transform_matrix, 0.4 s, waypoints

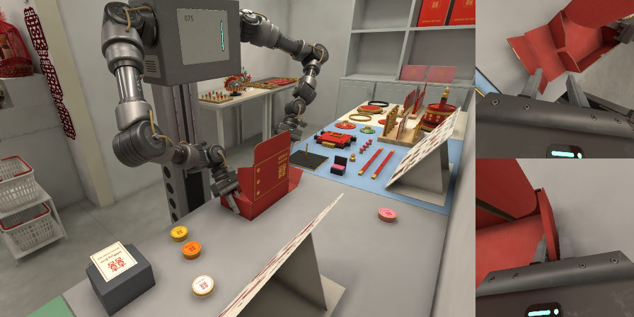R 372 -105 23, 57 2 -82, 2 -100 0, 16. L 320 215 113, 10 -55 -83, -58 -71 40, 46. Base. Camera 918 -626 577, -65 63 -43, 71 71 -4
right matrix: 0.818 0.022 0.574 0.372 0.016 -1.000 0.016 -0.105 0.575 -0.004 -0.818 0.023; gripper: 0.016
left matrix: 0.806 -0.582 0.104 0.320 -0.439 -0.707 -0.555 0.215 0.396 0.402 -0.826 0.113; gripper: 0.046
base: 0.000 0.000 0.000

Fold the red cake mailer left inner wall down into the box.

right matrix: 0.805 0.025 0.593 0.374 0.019 -1.000 0.016 -0.106 0.593 -0.002 -0.805 0.015
left matrix: 0.943 -0.301 0.142 0.323 -0.170 -0.803 -0.571 0.237 0.286 0.514 -0.809 0.109
